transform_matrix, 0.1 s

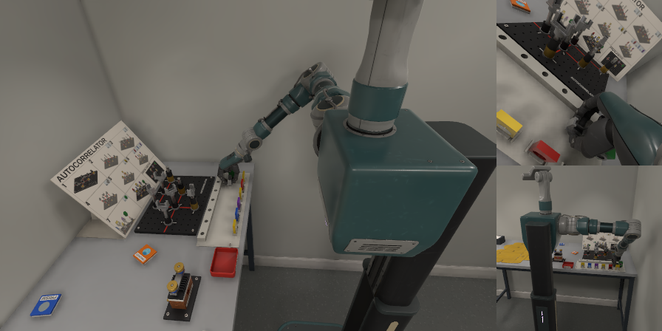R 395 -462 21, 0 0 -100, 100 9 0, 19, tips 15 30 124, 24 64 125, 6 64 125, -10 40 65, -21 39 59. Base. Camera 207 386 698, 10 -81 -57, -99 -9 -5
matrix: -0.093 0.996 0.002 0.395 0.996 0.093 -0.001 -0.462 -0.001 0.002 -1.000 0.021; gripper: 0.019; thumb: 0.015 0.030 0.124; index: 0.024 0.064 0.125; middle: 0.006 0.064 0.125; ring: -0.010 0.040 0.065; little: -0.021 0.039 0.059
base: 0.000 0.000 0.000

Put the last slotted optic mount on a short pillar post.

matrix: -0.119 0.993 0.001 0.396 0.993 0.119 -0.008 -0.462 -0.008 0.000 -1.000 0.027; gripper: 0.003; thumb: 0.016 0.041 0.121; index: 0.023 0.059 0.124; middle: 0.006 0.060 0.124; ring: -0.010 0.040 0.062; little: -0.020 0.039 0.056
